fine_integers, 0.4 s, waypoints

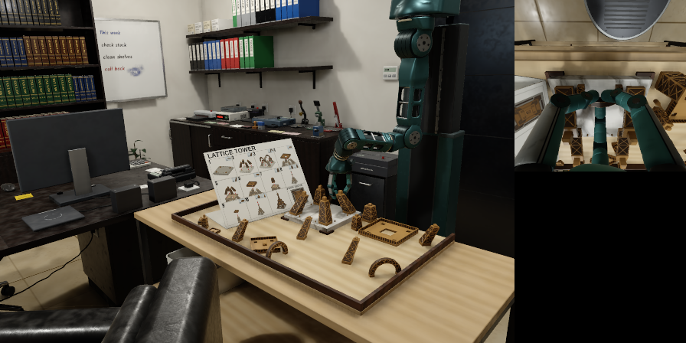R 315 -160 83, 8 0 -100, 49 87 4, 9, tips 0 -11 151, 9 5 152, -14 8 153. Base. Camera 1526 736 594, -64 -72 -26, -74 67 -4
31459,-15960,8291,7792,29607,374,902,0,-1126,15085,918,530,15152,-1435,829,15296,0,0,0

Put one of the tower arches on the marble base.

31454,-15962,8290,7760,29526,376,1857,0,-2224,15181,1818,1030,15149,-1838,1030,15196,-28,0,1
